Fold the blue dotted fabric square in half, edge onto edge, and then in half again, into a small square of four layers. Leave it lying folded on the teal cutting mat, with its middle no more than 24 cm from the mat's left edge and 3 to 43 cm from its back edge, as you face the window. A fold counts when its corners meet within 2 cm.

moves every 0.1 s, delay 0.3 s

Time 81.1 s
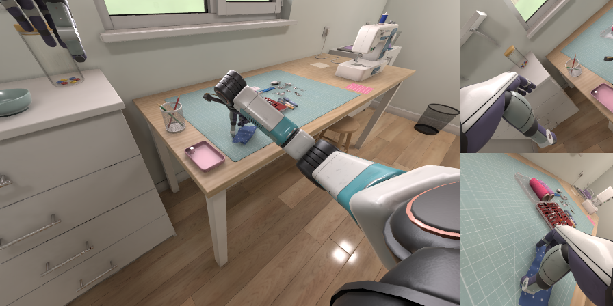C540 R507595396499600497545503589044t515504622i515591622m506536587r491532578l481532571e557576325 L442511324500600500561500420093t515510622i521397619m504395623r487394619l472398598e405488244

R499499500
R499499500
hold
R499499500
hold
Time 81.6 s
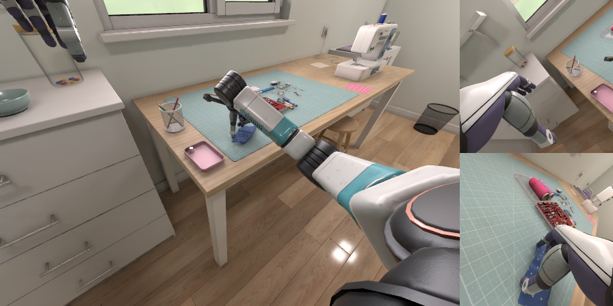C540 R507595396499600497545503589044t515504622i515591622m506536587r492531578l481532571e556576326 L442511324500600500561500421093t515510622i521397619m504395623r487394619l472398598e404488244

R501499499
hold
hold
hold
R500500500
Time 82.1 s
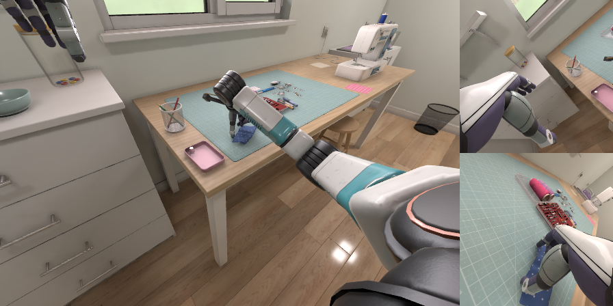C540 R507595396499600497545503589044t515504622i515591622m506536587r492531578l481532571e556576325 L442511324500600500561500420093t515510622i521397619m504395623r487394619l472398598e404488244

R500502500
R500503499
R500503499
R500504499
hold
hold
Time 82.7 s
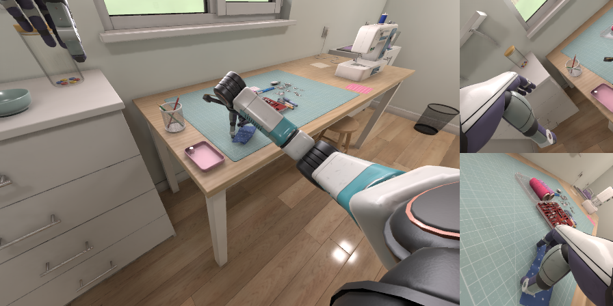C540 R507596397499600498545503589044t515504622i515591622m506536587r492531578l481532571e556576325 L442511324500600500561500420093t515510622i521397619m504395623r487394619l472398598e404488244

hold
hold
R500503499
Ri500499500
hold
Rt501499500
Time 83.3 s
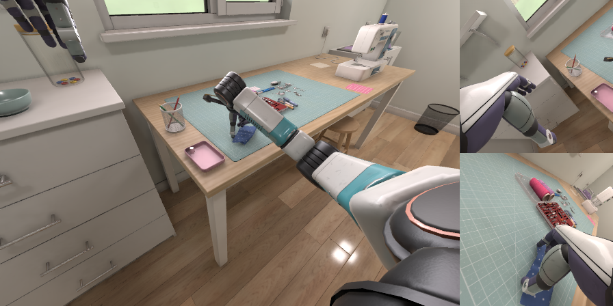C540 R507596397498600498545503589044t515505622i515592622m506536587r492531578l481532571e556576325 L442511324500600500561500420093t515510622i521397619m504395623r487394619l472398598e404488244

R501501499t501501500i501500500m500500499r500500499l501500499
R501498499r500500498
R501496500499499497500m500499498
R500495500497498493500t500504500i500494501r500499498l501500499
R499497500495498491500t500502500i500495501m500500501r500500501l500501501
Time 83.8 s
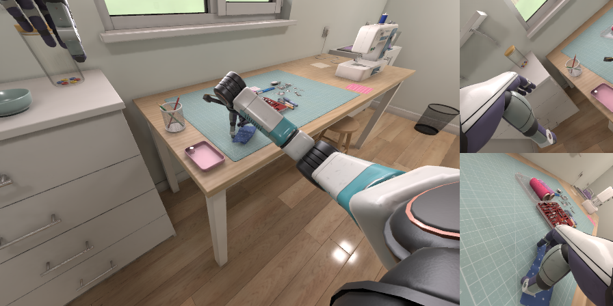C540 R507596396499600497545503589044t515505622i515592622m506536586r492531578l482532570e556576325 L442511324500600500560500420093t515510622i521397619m504395623r487394619l472398598e404488244

R500499500494498491500t500498500i500499500m500501502
R501500500496498493500i500503500
R500501500498499496500
hold
hold
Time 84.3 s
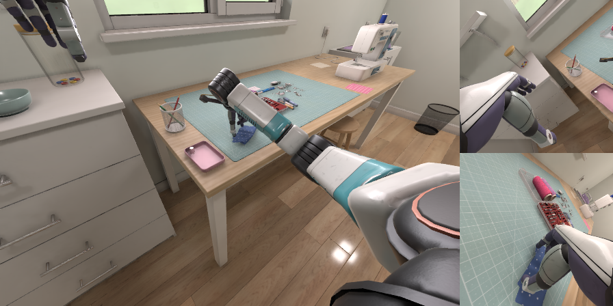C540 R508594396512599490543504590041t515506622i516588622m506536586r492531578l482532570e552572328 L442511324500600500561500420093t515510622i521397619m504395623r487394619l472398598e404488244

hold
hold
hold
R501500500
hold
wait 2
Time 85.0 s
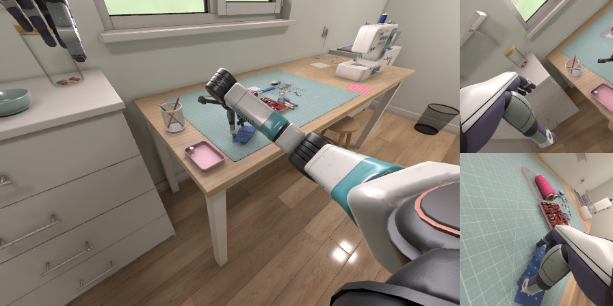C540 R508595396514598489542504591044t515504622i516591622m506536587r492531578l482533570e551572329 L442511324500600500561500420093t515510622i521397619m504395623r487394619l472398598e404488244

R500499500
R499500500 L499500500
R499500500
R500501499
R501502499500499500500
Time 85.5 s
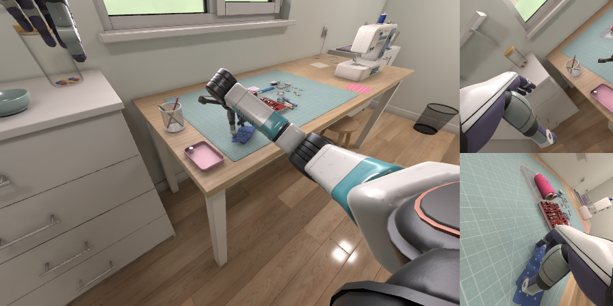C540 R508595396515598489542504591044t515504622i516591622m506536587r492531578l482533570e551572329 L442511324500600500561500421093t515510622i521397619m504395623r487394619l472398598e404488244

hold
R502501499
R501502500i499500500
R501502500
hold
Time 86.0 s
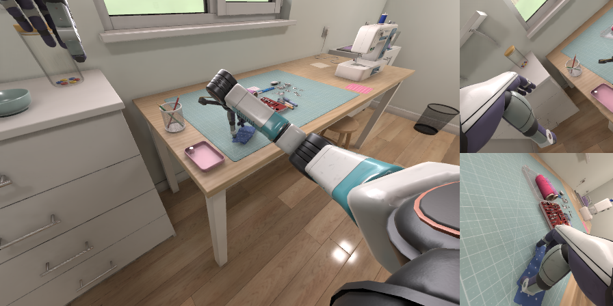C540 R508595396515598489541504591044t515504622i516591622m506536587r492531578l482533570e552573328 L442511324500600500561500421093t515510622i521397619m504395623r487394619l472398598e404488244

hold
R500502499500501500500
R500503499500502500500
R500503500
hold
R500503499500501500500
hold
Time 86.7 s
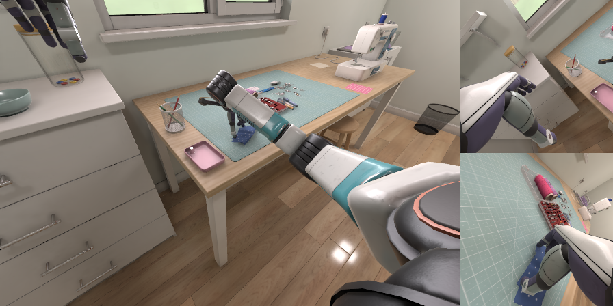C540 R508596397515598490543503590044t515504622i515591622m506536587r492531578l482533570e551573328 L442511324500600500561500420093t515510622i521397619m504395623r487394619l472398598e404488244

hold
R501503499i501500500
Rt502500500i501500500
L500500501
Rt502501500m500500499r500500499l501500500
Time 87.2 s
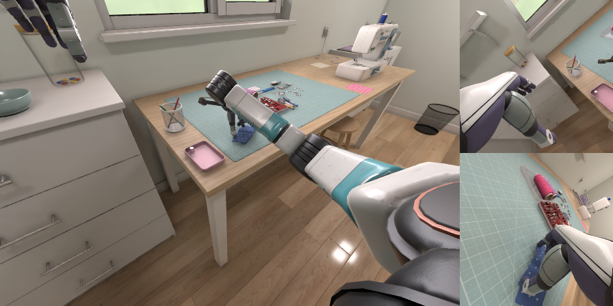C540 R508596397514598490543503590044t514505622i515591622m506536587r492531578l482533570e551573328 L442511324500600500561500420093t515510622i521397619m504395623r487394619l472398598e404488244

Rt501501500r500500498l501499499
Rm500499498
Rr500499498
R500504499r500499498
R500504499499500500500l500500499
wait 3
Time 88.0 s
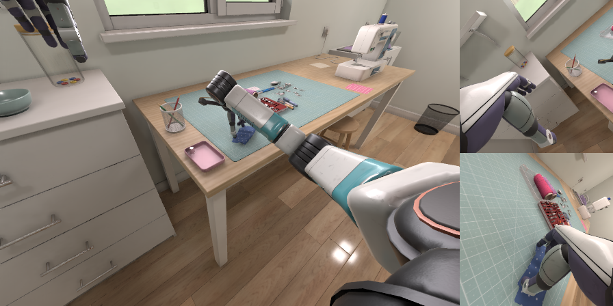C540 R508596397514598490543503590044t514505622i515592622m506535585r492531576l482531568e551573328 L442511324500600500561500420093t515510622i521397619m504395623r487394619l472398598e404488244

Rt501500500
Rt501497501i500502500m500500501r500500501l501501502
R501505500t501494500i500505499m500501502r500501502l500501502
R501505500498500501500t501493500i500506499l500501502
Rt501492500i500506499
Ri501506499
Rt500498500
R501504500i502505499
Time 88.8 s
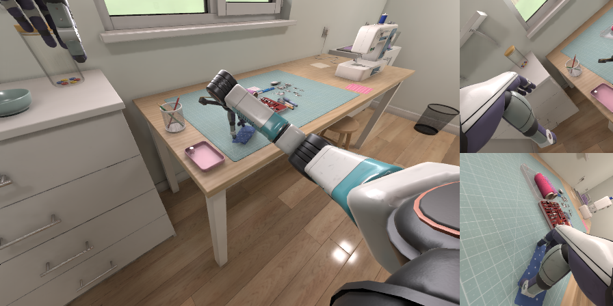C540 R508596397514598489543504590052t515498622i514594621m506536586r492532578l482532570e551573329 L442511324500600500561500420093t515510622i521397619m504395623r487394619l472398598e404488244

Rt500501500i502505499
hold
Ri502504499
hold
R501504500t500502500i501500500
R501504500497501501500i500498500m500499499r500499498l501500500 L500500501
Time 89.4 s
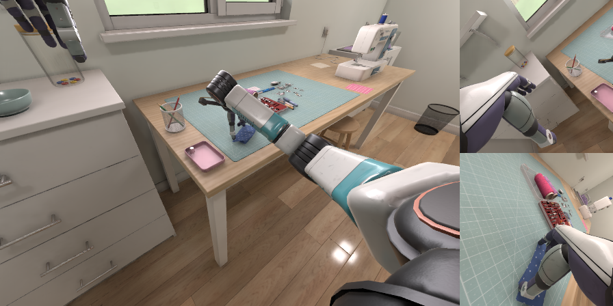C540 R508596396514598489543504590056t515496622i515598620m506536587r492532578l482532570e551573328 L442511324500600500561500420093t515510622i521397619m504395623r487394619l472398598e405488244

R500505501496501501500m500499498l501500499 L499500500
R501505501i500498501
R502505501497500501500
R502505502m500500499r500500498
R503506503
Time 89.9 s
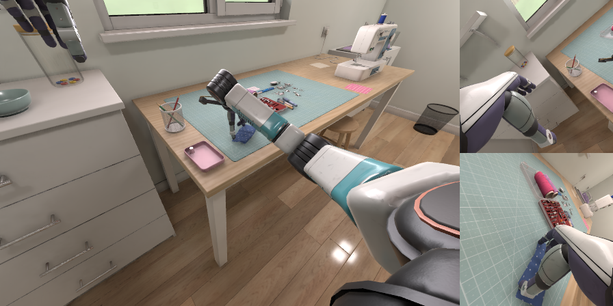C540 R508596397513598487544506590054t515498622i514599620m506536585r492531577l482532569e550573329 L442511323500600500561500421093t515510622i521397619m504395623r487394619l472398598e404488244

R504506503t500499500m500501502r500500501l500500502 L501500502
R504506502l500500502
R503506502i502504499 L501500501
Rt500499500i502506499
hold
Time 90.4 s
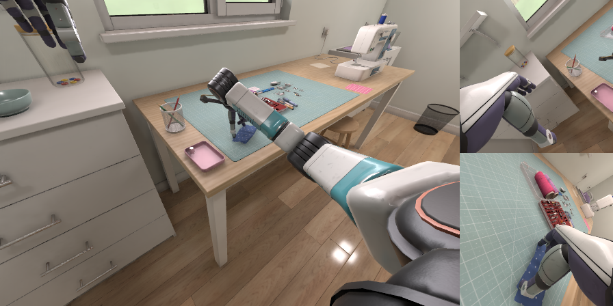C540 R509596398513598487544507590052t515498622i514594621m506536585r492531577l482532569e551572329 L442511324500600500561500420093t515510622i521397619m504395623r487394619l472398598e404488245

Ri503508498
Ri503508498
Ri503508498
Ri503508498
R502506501
hold
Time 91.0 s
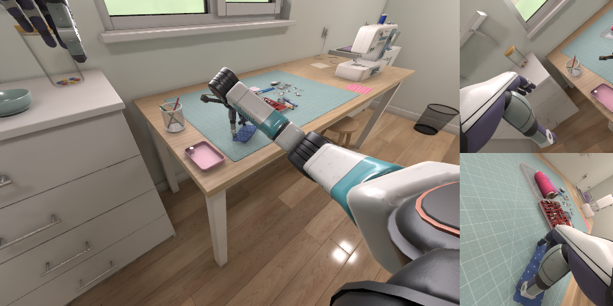C540 R509596399513598487544507590054t515497622i515596621m506536586r492531578l482532570e550572329 L442511324500600500561500420093t515510622i521397619m504395623r487394619l472398598e404488244

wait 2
Ri502504499
R502506501
R502505502i502503499
R502505503
R502505503i502502500
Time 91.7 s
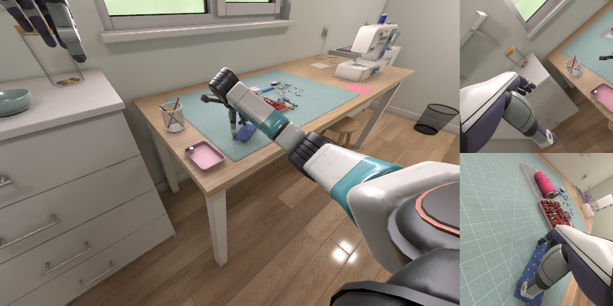C540 R509596399513598487544507590056t515497622i515599620m506536586r492531578l482532570e551572329 L442511324500600500561500420093t515510622i521397619m504395623r487394619l472398598e404488244

R502505502i502506498
Ri502506498
R502506501i502503499
Ri502501500
R502505501i502501500
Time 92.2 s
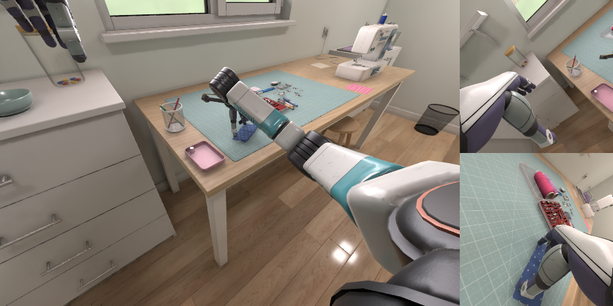C540 R510596400513598486544507590055t515497622i515599620m506536586r492531578l482532570e550571330 L442511324500600500561500420093t515510622i521397619m504395623r487394619l472398598e404488245

hold
Ri502500500
R501506499i502500500 L500500500
Ri502499501
hold
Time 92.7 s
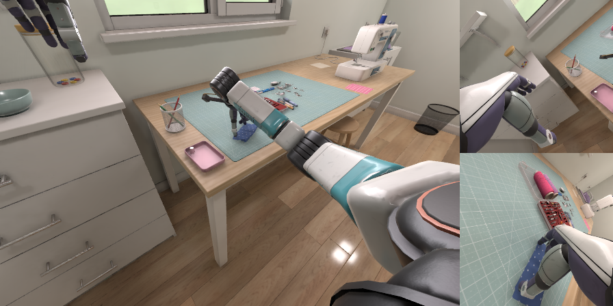C540 R510596400513598487544507590055t515497622i516597620m506536586r492531578l482532570e550571330 L442511324500600500560500420093t515510622i521397619m504395623r487394619l472398598e405488245

Ri501496501
Ri501496501
R501502500t500504500i500498500
R501495501t500507500i499496501
R502489501t500510500i499494501
R503484499500500501500t500511500
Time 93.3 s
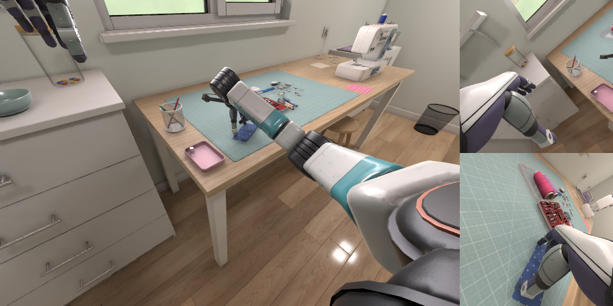C540 R510596400513598487544506590054t515497622i516597621m506536586r492531578l482532570e550571330 L442511324500600500561500420093t515510622i521397619m504395623r487394619l472398598e404488244

R506486496502500503500t500510500i500494501
R511491493504500505500t500508500i500492501
R514495491505500506500t500506500i500490501
R515495490505500506500t500504500i500489501
R513498491504500506500t500504500i500491500
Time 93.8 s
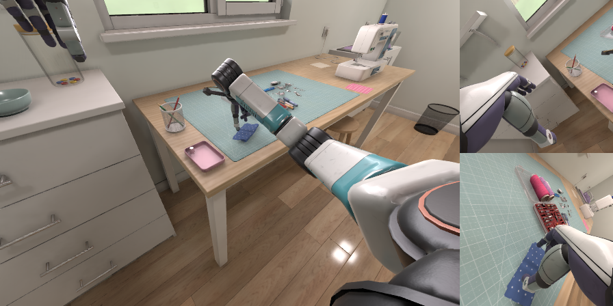C540 R512590399509599488543507590036t515511622i515589622m506536586r492531578l482532570e555571329 L442511324500600500561500420093t515510622i521397619m504395623r487394619l472398598e404488244

R510501493504500505500t500504500
R507504495t500505500i500498500
R503505497501500501500t500498500
R501504499t501505498i501490499m500499499r500500499l501500499
R500502500t500499500i500499500m500500501r499500500l500500501
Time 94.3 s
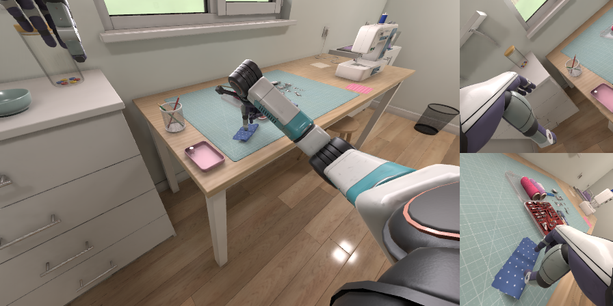C540 R519589395499600497543503590021t515520622i515575623m506536586r492531578l482532570e565574324 L442511324500600500561500420093t515510622i521397619m504395623r487394619l472398598e404488244

Rt500501500i499500500m500500501
Rt501512498i501490498m500500498r500500498l501500499
Rt500501500i500501500m499500500r500501500l501501501
Rt500499500 L501499499
R500500500t499495501m500500501r500500501
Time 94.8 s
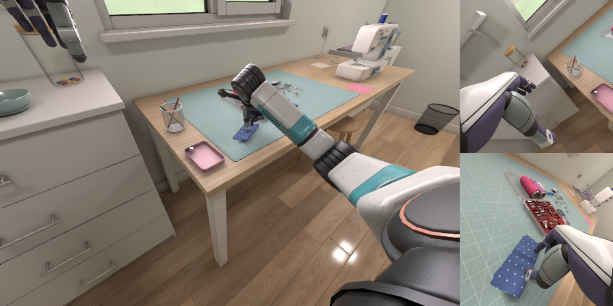C540 R519591395499600497543503590015t515523621i515569623m507536586r491531578l482532570e566575323 L442511324500600500561500420093t515510622i521397619m504395623r487394619l472398598e404488244

R498502499
R497503498501499499500
R498503499
R500502500501500500500r500500499
R501502500
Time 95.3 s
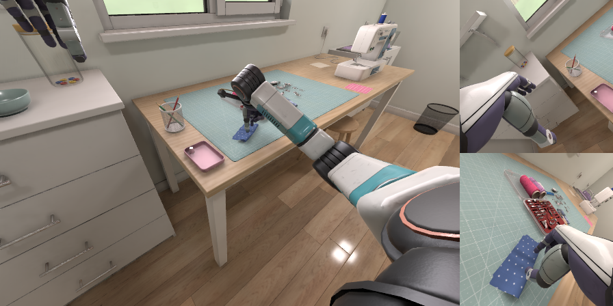C540 R518591395499600497543503590017t515522622i515573623m506536587r491532579l482533571e566575323 L442511324500600500561500421093t515510622i521397619m504395623r487394619l472398598e404488244

R501503499
R501503499
R501502499
R500502500
R500502500
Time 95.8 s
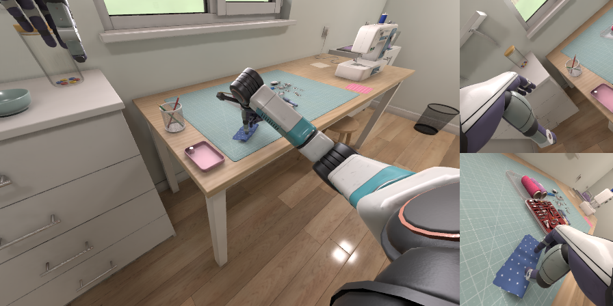C540 R518593395499600498542502591018t515522622i515573623m506536587r491532579l482533571e566576322 L442511324500600500561500420093t515510622i521397619m504395623r487394619l472398598e404488244

R500502499
R500501499
R500502500
R500503500
R500503500
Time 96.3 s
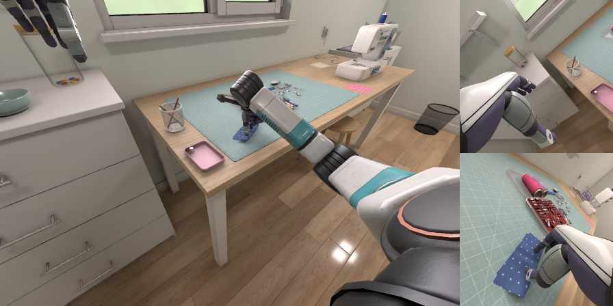C540 R518594394500600498542502591018t515522622i515573623m506536587r491532579l482533571e566576322 L442511324500600500561500420093t515510622i521397619m504395623r487394619l472398598e404488244

R500502500
hold
hold
R500502499
R500503499t501501500 L500499499
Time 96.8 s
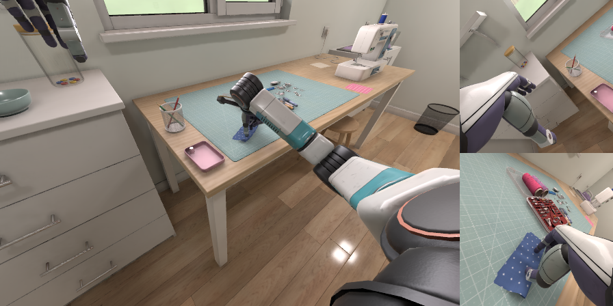C540 R518595395499600498542502591018t515522622i515573623m506536587r491532579l482533571e566577322 L442511324500600500561500420093t515510622i521397619m504395623r487394619l472398598e404488244

Rt501501500m500500499r500499498l500500499
R500504500i500499500m500499498r500499497
R501505500l501499499
Rl501500499
Rm500500499
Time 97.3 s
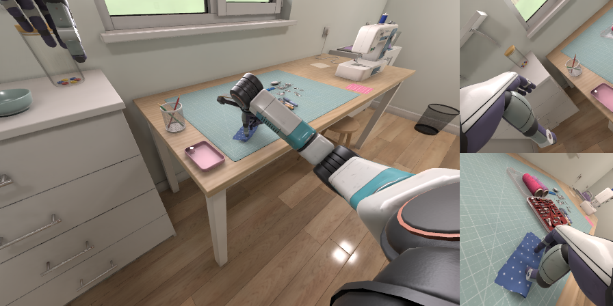C540 R518595395499600499542501591017t514522622i515573623m506536586r491531578l482532570e566577322 L442511324500600500561500420093t515510622i521397619m504395623r487394619l472398598e404488244

R500505499
Rr500500499
hold
hold
R500506499
hold
R500507499
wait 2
R500508499
